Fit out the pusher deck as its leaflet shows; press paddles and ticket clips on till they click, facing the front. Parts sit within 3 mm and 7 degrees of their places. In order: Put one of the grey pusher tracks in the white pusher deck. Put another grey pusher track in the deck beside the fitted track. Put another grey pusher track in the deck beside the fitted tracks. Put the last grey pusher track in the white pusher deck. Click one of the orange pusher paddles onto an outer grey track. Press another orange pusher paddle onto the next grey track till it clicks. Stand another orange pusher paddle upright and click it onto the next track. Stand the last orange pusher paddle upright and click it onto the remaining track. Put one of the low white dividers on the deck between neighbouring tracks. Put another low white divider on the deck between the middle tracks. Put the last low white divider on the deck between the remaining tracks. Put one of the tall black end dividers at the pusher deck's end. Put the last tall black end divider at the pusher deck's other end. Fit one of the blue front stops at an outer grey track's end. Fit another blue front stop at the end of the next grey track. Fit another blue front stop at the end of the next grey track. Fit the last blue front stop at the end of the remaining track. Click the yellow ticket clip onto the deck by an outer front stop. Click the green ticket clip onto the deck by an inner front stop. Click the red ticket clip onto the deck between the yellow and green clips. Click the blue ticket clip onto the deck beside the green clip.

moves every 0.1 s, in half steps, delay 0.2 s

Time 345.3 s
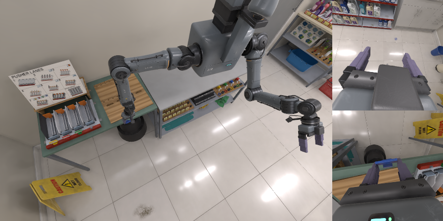C560 R429779379481598488421478443051e444635385 L689681300526562426406500466094e660708405

R515486453475502474500
R515486453476502476500
R514486456478502477500
R513488460480502477500
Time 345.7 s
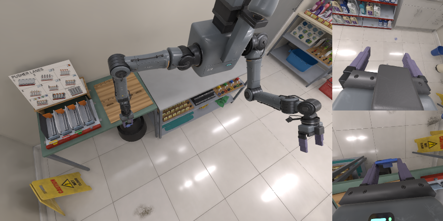C560 R432775369499595470416483448051e444634386 L689681300526562426406500466094e660708405

R509492468483502480500
R507494477488502487500
R505498488494502494500
hold
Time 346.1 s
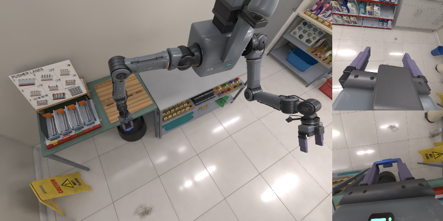C560 R434773361512590458413489452051e444637386 L689681300526562426406500466094e660708405

R500500500
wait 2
B497496500
B491488500
B485480500
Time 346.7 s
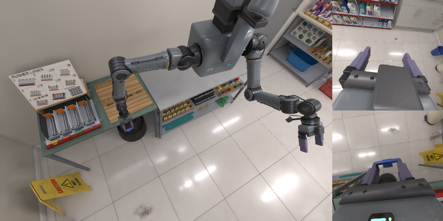C560 R434773361513589457413490452051e443638386 L689681300526562426406500466094e659708405

B480473500
B475467500
B471461501
B467456501
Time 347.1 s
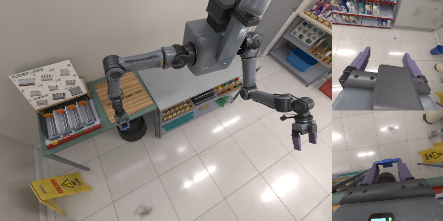C560 R423773364513590457413490452051e430638390 L677681304526562426406500466094e645708409

B464452500
B462449500
B461448500
B461447501
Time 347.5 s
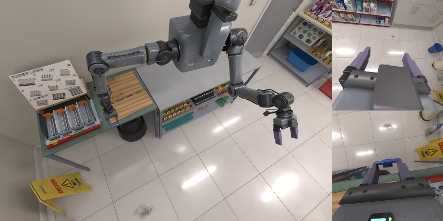C560 R398773372513590457413490452051e404638398 L653681311526562426406500466094e620708417

B461448501
B462450500
B465453500
B468456500
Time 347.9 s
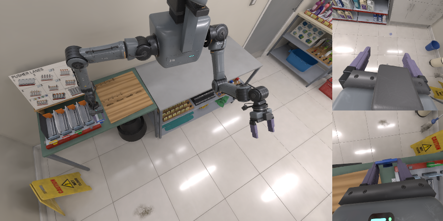C560 R370773380513590457413489452051e377638406 L625681320527562426406500466094e592708426

B471462501
B475469501
B480485500
B486497500
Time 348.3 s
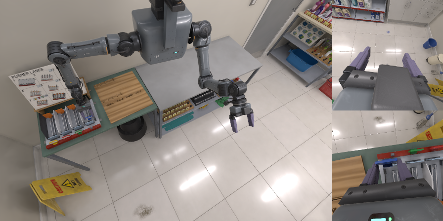C560 R348773387513590457413489452051e356638412 L602681327527562426406500466094e572708432

hold
hold
hold
hold
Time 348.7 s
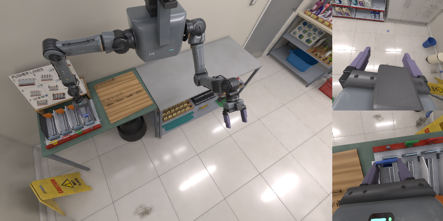C560 R345773391513590457413490452051e354638416 L599681331527562426406500466094e570708436

hold
hold
R503498489496502495500
R506496479490502488500
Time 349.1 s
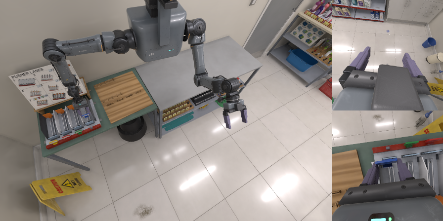C560 R345773390513590457413489452051e354638415 L599681331527562426406500466094e570708435

R509496470486502481500
R511500461483502480500
R514518450486500481500
R516538443489500485500
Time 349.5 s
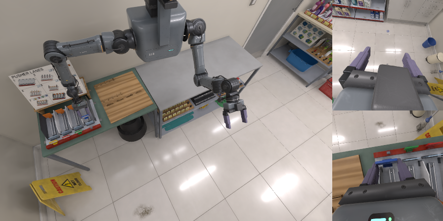C560 R346772385521584450412495454051e354644415 L599681331527562426406500466094e570708435

R512556458
R503568484497500499500
R499562498
R500546500
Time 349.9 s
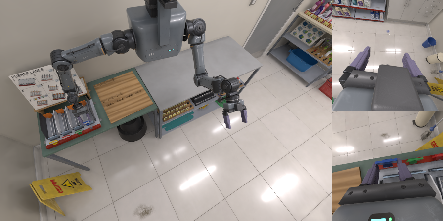C560 R349782375529578445411500454051e357660415 L599681331527562426406500466094e570708435

R497524499
hold
hold
hold
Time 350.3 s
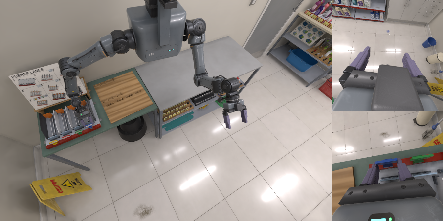C560 R349791375529578445411500454051e358668415 L599681331527562426406500466094e570708435

hold
hold
hold
R502500499
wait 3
R500512500
R503522501499500498500
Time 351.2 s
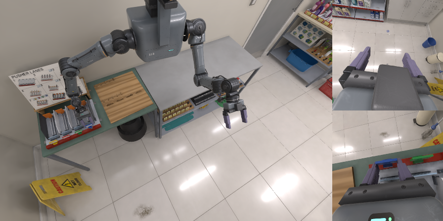C560 R349790375529578445411500454051e358667415 L599681331527562426406500466094e570708435

R503522501
R500518500
R498516501
R501514502
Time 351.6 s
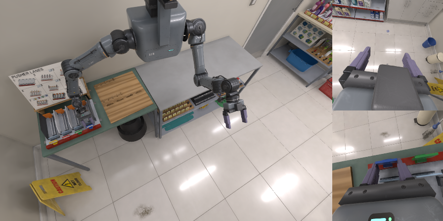C560 R349794375529578444411500454051e360673417 L599681331527562426406500466094e570708435

R503516501
R503518501
R503522503
R503524503
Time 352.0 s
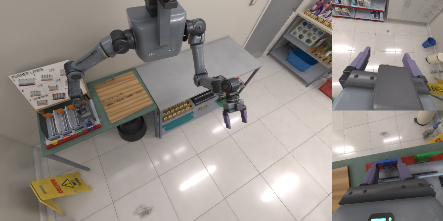C560 R349797375530577444412500453051e362677418 L599681331527562426406500466094e569708436

R503524503
hold
hold
R501510504
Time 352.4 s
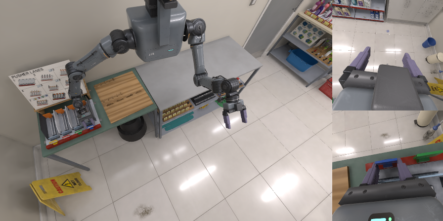C560 R349797375531576443412500453051e362678419 L599681331527562426406500466094e569708436

R501498502
R501496502
R500494500
hold
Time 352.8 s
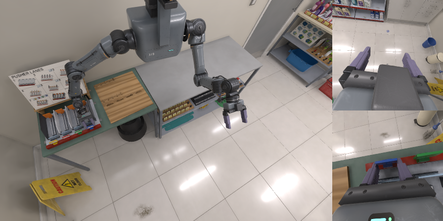C560 R349797375529577444411500453051e361676417 L599681331527562426406500466094e570708435

hold
R500496500500500500511
hold
hold
R498496501
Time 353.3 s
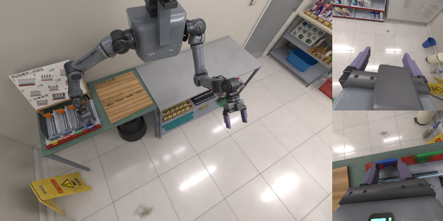C560 R349797375529578444411500453051e361675417 L599681331527562426406500466094e570708435

hold
hold
hold
R500476500
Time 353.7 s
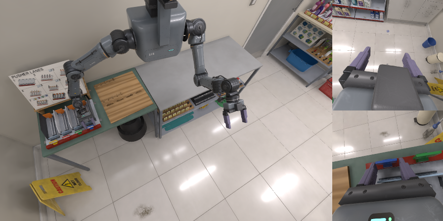C560 R349796375529578444411500454062e361675417 L599681331527562426406500466094e570708435

R500448500
R501426502
R511414507500500500532
R529414518
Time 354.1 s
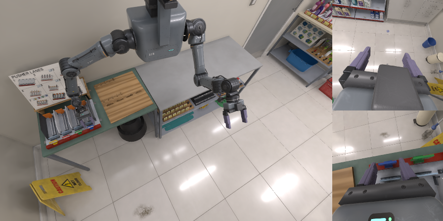C560 R349786375529578444411500454062e357663415 L599681331527562426406500466094e569708435

R547420531
R561438540
R565456541
R557470535
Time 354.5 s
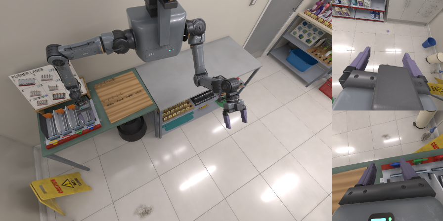C560 R358769381528578444411499454082e354642415 L599681331527562426406500466094e569708435

R542478527
R521490514
R506498505
hold
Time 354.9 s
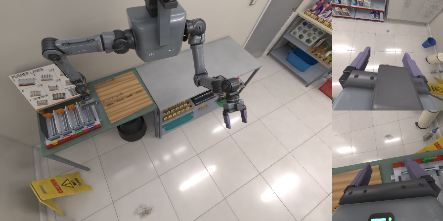C560 R368764387529578444411499454094e354636415 L599681331527562426406500466094e570708435

hold
hold
hold
hold
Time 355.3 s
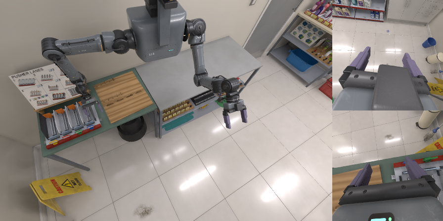C560 R368764387529578444411500454094e354636415 L599681331527562426406500466094e570708435

hold
hold
hold
hold
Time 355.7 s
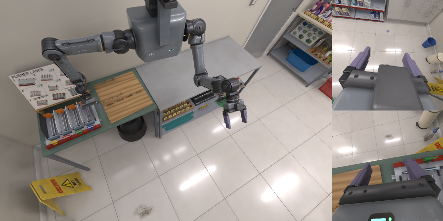C560 R368764387529578444411500454094e354636415 L599681331527562426406500466094e570708435

done
